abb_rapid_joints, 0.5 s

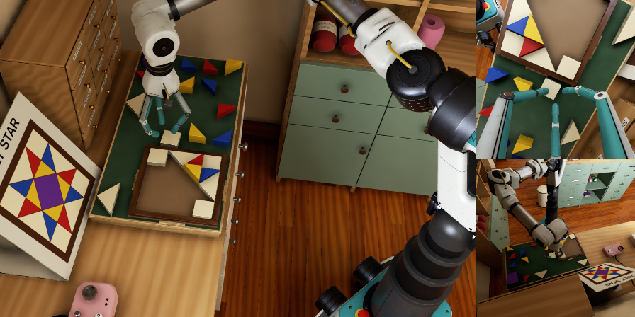R joints 55 102 -66 87 -82 76 -142, 357 -641 82, 0 1 -100, 61 -79 -1, 33, tips 0 -23 200, 20 12 200, -20 11 199. Torso joints 309. Base. Camera 855 156 1165, -43 -44 -79, -77 63 6
MoveAbsJ [54.7,101.6,-65.6,86.7,-81.6,76.3,-141.9], vmax, fine, tool0;
g_MoveTo 33.3;
Set_thumb [0.0,-23.0,199.8];
Set_index [20.1,11.7,199.9];
Set_middle [-20.0,11.3,199.1];
Set_torso [308.7];
Set_base [0.0,0.0,0.0];

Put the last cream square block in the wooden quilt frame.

MoveAbsJ [54.5,101.5,-66.0,86.5,-81.8,75.7,-145.1], vmax, fine, tool0;
g_MoveTo 32.9;
Set_index [20.0,11.6,199.9];
Set_middle [-20.1,11.3,199.0];
Set_base [0.0,0.2,0.0];
